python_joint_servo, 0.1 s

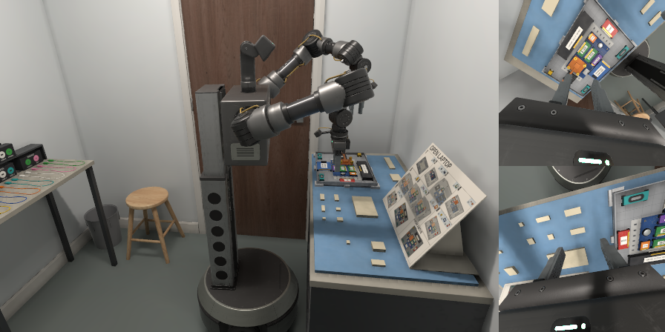R joints 115 15 -108 123 -68 15 20, 418 -103 964, 0 0 -100, 6 100 0, 67. L joints 134 14 -121 91 -72 42 93, 537 161 1123, 0 1 -100, -93 -37 -1, 38. Torso joints 689. Base. Camera 191 -1345 1509, -10 91 -40, 99 9 -4
right.servo_j([2.009, 0.265, -1.878, 2.142, -1.183, 0.259, 0.357])
right.gripper.move(0.067)
left.servo_j([2.342, 0.252, -2.115, 1.590, -1.254, 0.730, 1.621])
left.gripper.move(0.038)
torso.move(0.689)
base.move(0.000, 0.000, 0.000)

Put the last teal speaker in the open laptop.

finish()
